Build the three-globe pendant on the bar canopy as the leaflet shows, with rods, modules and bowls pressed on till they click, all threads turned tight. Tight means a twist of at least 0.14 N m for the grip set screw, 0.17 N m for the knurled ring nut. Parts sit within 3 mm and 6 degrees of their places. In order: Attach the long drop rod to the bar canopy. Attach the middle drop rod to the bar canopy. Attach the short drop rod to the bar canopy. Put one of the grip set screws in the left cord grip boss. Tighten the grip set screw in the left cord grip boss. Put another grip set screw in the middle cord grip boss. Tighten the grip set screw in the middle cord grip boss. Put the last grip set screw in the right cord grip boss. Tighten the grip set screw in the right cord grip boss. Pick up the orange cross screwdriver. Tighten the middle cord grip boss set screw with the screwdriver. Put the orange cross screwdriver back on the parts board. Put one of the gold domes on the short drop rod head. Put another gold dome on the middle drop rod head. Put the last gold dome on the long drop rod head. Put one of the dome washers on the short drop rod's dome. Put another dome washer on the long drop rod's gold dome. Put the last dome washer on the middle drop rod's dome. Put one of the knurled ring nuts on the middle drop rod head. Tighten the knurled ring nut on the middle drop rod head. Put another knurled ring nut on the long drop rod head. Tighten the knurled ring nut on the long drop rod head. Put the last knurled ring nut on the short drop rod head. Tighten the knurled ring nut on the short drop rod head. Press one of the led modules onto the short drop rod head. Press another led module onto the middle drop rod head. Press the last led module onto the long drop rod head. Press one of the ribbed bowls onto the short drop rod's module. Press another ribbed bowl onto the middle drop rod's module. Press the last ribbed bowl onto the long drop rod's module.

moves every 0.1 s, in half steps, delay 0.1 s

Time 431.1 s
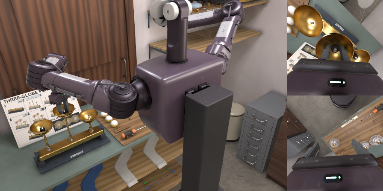C529 R548644577506600496401506488110e603556537 L389668511500600500466500406034e408582441

hold
hold
L501498497500500500467
hold
hold
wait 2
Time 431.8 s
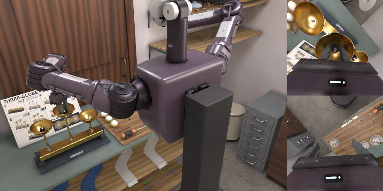C529 R548644577506600496401506488110e603556537 L389668511500600500468500405032e408583441

hold
hold
hold
L503498498500520500500
L503498498500554500500e505488508
L502498496500582500500
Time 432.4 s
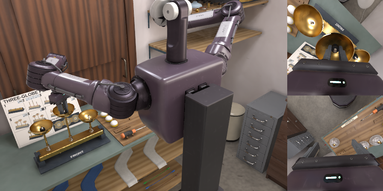C529 R548644577506600496401506488110e603556537 L389669511500600500457500410023e408583441

L502498496500598500500
L502498496500606500500e509482511
L502498499500608500500
L501498497500608500500
L501498497500606500500
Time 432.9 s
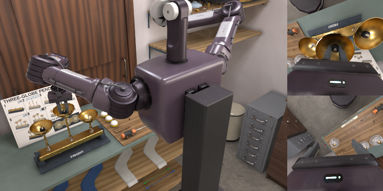C529 R548644577506600496401506488110e603556537 L389669511500600500401500485023e409578442

L501498497501606502500
L501498497501608502500e504496509
L501498497500608500500
L501498497500606500500e500508507
L501498497503606501500
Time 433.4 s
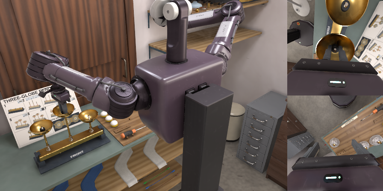C529 R548644577506600496401506488110e603556537 L389669511500600500436500577023e410575442

L501498497503608501500e499504503
L502498499501608502500
L502498499501606502500e501504504
L501498497502606499500
L501498497502606499500e501504509
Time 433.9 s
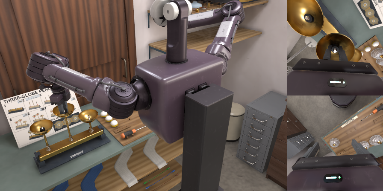C529 R548644577506600496401506488110e603556537 L389669511500600500543500590023e410575442

L502498499501608502500
L501498497502608499500e501504504
L501498497502606499500e498510504
L503498498500606500500
L502498499500608500500e502504506
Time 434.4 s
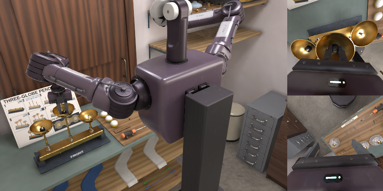C529 R548644577506600496401506488110e603556537 L389669511500600500600500510023e410575442

L501498497502610499500
L501498497500604500500e502504506
L502498496500594500500
L502498496500568500500
L501500497500532500500
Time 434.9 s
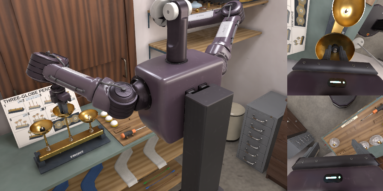C529 R548644577506600496401506488110e603556537 L389669511500600500575500434024e410575442

L502500499500510500500
hold
hold
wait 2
L502500496500520500500e498510504
L501500497500536500500
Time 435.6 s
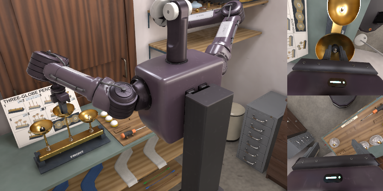C529 R548644577506600496401506488110e603556537 L389669511500600500568500426024e410575442

L501500497500526500500
hold
hold
hold
hold
hold
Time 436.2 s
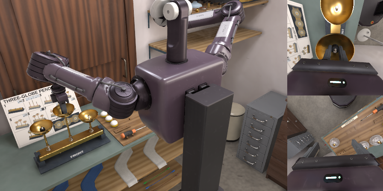C529 R548644577506600496401506488110e603556537 L389669511500600500556500417023e410575442

L499500496
hold
hold
L499500496500520500500
L499500496500536500500
L501500497500526500500
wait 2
